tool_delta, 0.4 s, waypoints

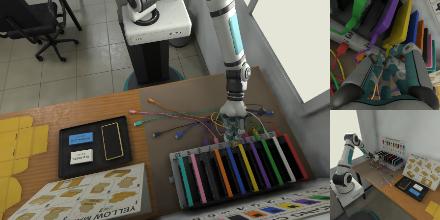R 260 681 171, -1 60 -80, -99 9 8, 0, tips 0 -7 147, 27 -8 143, 5 0 149, 0 9 151, -7 0 150. Base. Camera 1599, -2 92 39, 100 2 0

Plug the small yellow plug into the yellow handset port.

R503499503498494499504t500511493i498500499m487490491r508481490l517503490 B500500500
